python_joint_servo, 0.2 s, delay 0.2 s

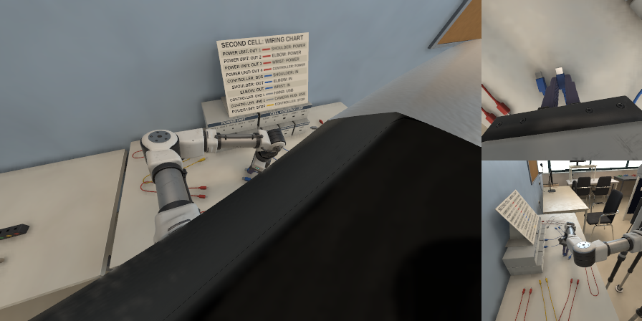R joints 3 88 103 110 -74 -96 -150, 549 -347 26, 28 20 -94, 59 -81 0, 14. Torso joints 649. Base. Head -37 51. Camera 231 -46 634, 50 -38 -78, -60 -80 0
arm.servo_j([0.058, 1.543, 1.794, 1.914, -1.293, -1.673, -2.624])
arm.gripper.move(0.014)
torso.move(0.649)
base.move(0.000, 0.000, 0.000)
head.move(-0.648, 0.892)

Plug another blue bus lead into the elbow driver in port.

arm.servo_j([0.041, 1.648, 1.722, 1.954, -1.294, -1.607, -2.184])
arm.gripper.move(0.000)
torso.move(0.648)
